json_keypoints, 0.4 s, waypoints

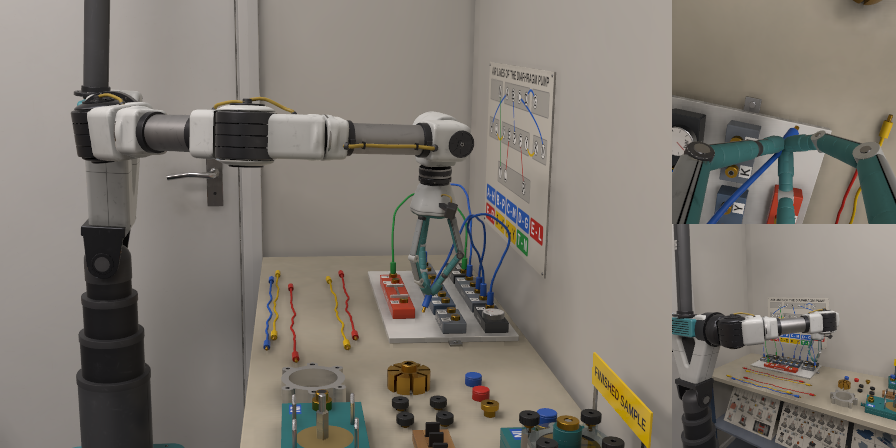R 655 -343 109, -1 5 -100, -94 33 3, 1, tips 0 -5 200, 6 3 198, -6 6 200. Base. Camera 350 -1933 583, 8 97 -21, 100 -8 0
{"arm": {"points": [656.1, -348.7, 229.4, 664.6, -346.4, 109.2, 645.2, -339.6, 109.8], "thumb": [0.0, -5.5, 199.9], "index": [5.5, 3.2, 198.2], "middle": [-5.9, 5.6, 200.5]}, "base": [0.0, 0.0, 0.000]}

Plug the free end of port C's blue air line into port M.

{"arm": {"points": [658.9, -356.0, 228.0, 705.9, -316.0, 124.6, 687.6, -308.9, 121.0], "thumb": [0.0, 2.6, 197.2], "index": [-0.1, 0.3, 196.4], "middle": [5.1, -2.8, 195.7]}}
